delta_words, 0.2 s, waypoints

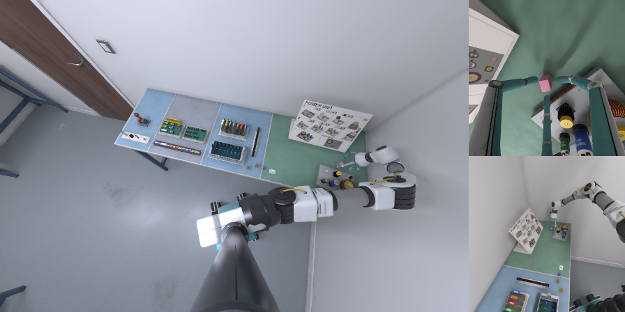R 735 1038 337, -12 98 13, -13 11 -98, 46, tips 0 -29 200, 25 14 199, -25 15 200. Base. Camera 1927, -1 93 36, 100 1 0

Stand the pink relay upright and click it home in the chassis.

R left 2 away 1 tipnear 6 ccw 12 tipright 6 close 1t500500500i500500501m499500500 B500500500
